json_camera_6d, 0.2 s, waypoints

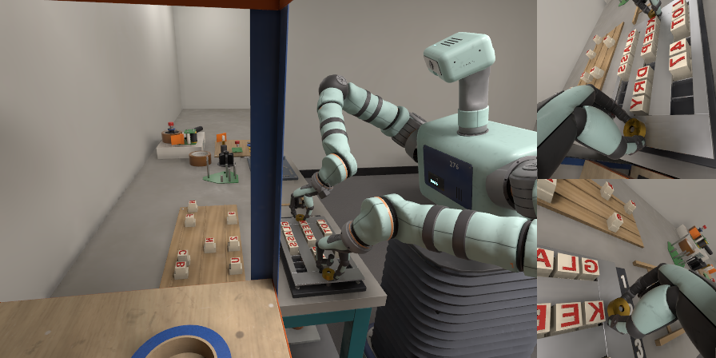R 96 111 890, -2 93 37, -81 -23 54, 10, tips 13 24 104, 13 57 105, 6 36 54. L 133 204 659, -2 93 37, 79 24 -57, 11, tips 14 -24 104, 12 -57 105, 6 -37 54. Base. Camera 470, 2 -93 -37
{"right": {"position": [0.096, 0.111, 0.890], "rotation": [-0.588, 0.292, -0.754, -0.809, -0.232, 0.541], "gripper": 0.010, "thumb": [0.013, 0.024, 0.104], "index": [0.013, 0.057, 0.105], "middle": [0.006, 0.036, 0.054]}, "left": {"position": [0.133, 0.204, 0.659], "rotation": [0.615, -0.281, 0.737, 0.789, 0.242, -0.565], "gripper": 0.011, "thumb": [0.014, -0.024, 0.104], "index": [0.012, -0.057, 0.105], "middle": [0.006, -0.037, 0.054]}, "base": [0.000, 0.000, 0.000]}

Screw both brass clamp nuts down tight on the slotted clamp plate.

{"right": {"position": [0.096, 0.110, 0.890], "rotation": [-0.586, 0.295, -0.754, -0.810, -0.232, 0.539], "gripper": 0.000, "thumb": [0.015, 0.031, 0.102], "index": [0.014, 0.049, 0.103], "middle": [0.005, 0.037, 0.053]}, "left": {"position": [0.134, 0.204, 0.659], "rotation": [0.612, -0.287, 0.737, 0.791, 0.238, -0.564], "gripper": 0.000, "thumb": [0.013, -0.030, 0.102], "index": [0.014, -0.048, 0.103], "middle": [0.006, -0.037, 0.054]}, "base": [0.000, 0.000, 0.000]}
